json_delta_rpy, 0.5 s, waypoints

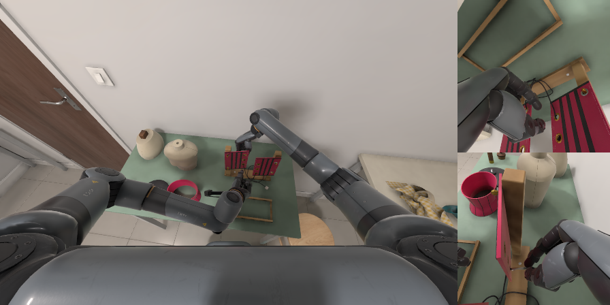R 532 -73 945, -46 -6 -89, 41 87 -27, 0, tips 16 38 123, 24 52 124, 6 44 65, -13 42 58. L 421 -60 959, 96 -24 -15, 22 29 93, 5, tips 17 -31 123, 25 -62 125, 6 -44 75, -13 -40 67. Head 0 56. Camera 121 1 1575, 56 0 -83, 0 -100 0

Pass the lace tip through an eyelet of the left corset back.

{"right": {"position": {"x": 43.4, "y": -7.9, "z": 95.6}, "rotation": {"roll": -1.7, "pitch": -13.4, "yaw": 0.6}, "thumb": {"thumb_x": 3.0, "thumb_y": 6.0, "thumb_z": -1.0}, "index": {"index_x": -0.9, "index_y": -6.1, "index_z": -2.4}, "middle": {"middle_x": 0.0, "middle_y": 1.0, "middle_z": 0.0}, "ring": {"ring_x": 0.0, "ring_y": 1.0, "ring_z": -1.0}}, "left": {"position": {"x": -0.8, "y": -2.8, "z": 3.9}, "rotation": {"roll": 0.0, "pitch": 0.0, "yaw": 1.0}, "grip": 0.06, "thumb": {"thumb_x": -0.1, "thumb_y": -0.1, "thumb_z": 0.0}, "index": {"index_x": 0.3, "index_y": 0.0, "index_z": 0.0}, "middle": {"middle_x": 0.0, "middle_y": 0.0, "middle_z": 0.3}, "ring": {"ring_x": -0.1, "ring_y": 0.0, "ring_z": 0.1}}}
